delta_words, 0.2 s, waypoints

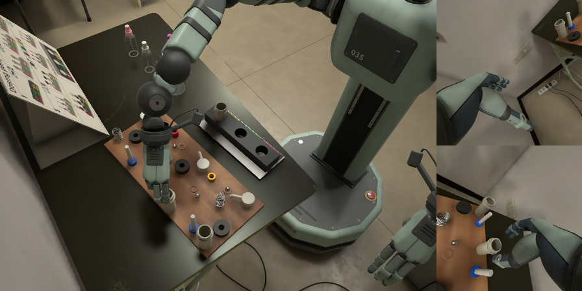R -108 703 368, 0 100 1, -4 1 -100, 49, tips 13 9 104, 20 70 105, 5 70 105, -9 34 56. L 310 612 192, 0 100 0, 73 0 69, 81, tips 13 10 103, 18 -89 104, 3 -89 105, -11 -90 102. Base. Camera 827, 1 83 56, 100 -1 0

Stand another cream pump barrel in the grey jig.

R left 4 down 8 near 5 tipaway 0 close 1t500501500i500500500m500500500r500500499 L up 1 away 1 tipaway 0 B500500500
